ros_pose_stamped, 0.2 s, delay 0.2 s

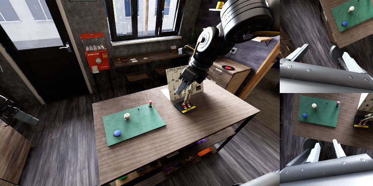R 456 -298 441, 23 13 -97, 49 -87 0, 41. L 457 299 442, 23 -13 -96, -50 -86 0, 110. Base. Camera 133 -22 731, 75 -20 -63, -26 -97 0
right_pose: {position: {x: 0.4558, y: -0.2976, z: 0.4414}, orientation: {x: -0.958, y: -0.254, z: -0.127, w: 0.033}}
right_gripper: {position: 0.0410}
left_pose: {position: {x: 0.4571, y: 0.2987, z: 0.4417}, orientation: {x: 0.957, y: -0.258, z: 0.128, w: 0.035}}
left_gripper: {position: 0.1100}
base: {forward: 0.0000, left: 0.0000, turn_left: 0.000}

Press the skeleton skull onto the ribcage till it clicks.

right_pose: {position: {x: 0.4558, y: -0.2978, z: 0.4413}, orientation: {x: -0.958, y: -0.254, z: -0.127, w: 0.034}}
left_pose: {position: {x: 0.4570, y: 0.2983, z: 0.4419}, orientation: {x: 0.957, y: -0.258, z: 0.128, w: 0.035}}
base: {forward: 0.0000, left: 0.0000, turn_left: -0.025}
